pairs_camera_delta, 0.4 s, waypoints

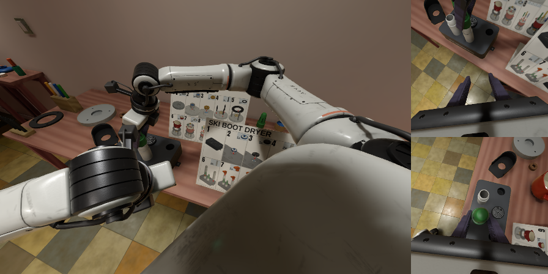R -248 9 520, -41 58 71, 22 -69 69, 45. L -147 141 390, -15 37 92, 93 -26 26, 54. Base. Head -42 45. Camera 548, 0 -71 -71

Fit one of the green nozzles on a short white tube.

R: position x=+1 y=+14 z=+13 grip=-15 | L: position x=+0 y=+0 z=+0 | base forward=+0 left=+0 turn_left=+0.0 | head pan=+0.1 tilt=+0.0
